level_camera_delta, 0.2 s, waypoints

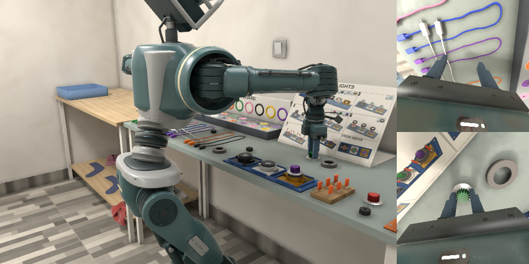R 422 435 1241, 0 100 0, 11 0 -99, 29. L -26 374 1686, -1 100 0, 99 1 11, 69. Base. Camera 456, -1 26 96, 100 3 0

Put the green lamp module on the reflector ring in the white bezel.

R500499500500500500495 L500500501 B500500500
